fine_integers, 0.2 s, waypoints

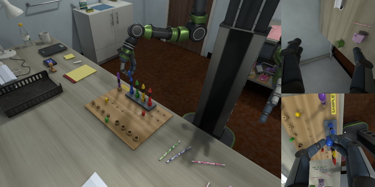R 402 -437 199, -2 2 -100, -99 14 2, 7, tips 0 -13 145, 12 13 146, -12 11 147. L 545 222 406, 86 0 -51, -51 0 -86, 126, tips 0 75 145, 12 -74 147, -12 -74 147. Base. Camera 1047 142 775, -60 -46 -65, -60 80 -1
40162,-43684,19899,-20563,23733,489,734,0,-1286,14514,1151,1258,14642,-1151,1058,14700,54536,22217,40571,-15941,15920,-9040,12610,0,7518,14543,1151,-7408,14654,-1152,-7408,14654,0,0,0

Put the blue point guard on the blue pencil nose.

38820,-43750,19462,-20706,23714,723,0,0,-586,14253,1152,835,14466,-1152,572,14499,54555,22209,40573,-15940,15921,-9037,12610,0,7519,14542,1151,-7410,14652,-1151,-7410,14652,22,0,0
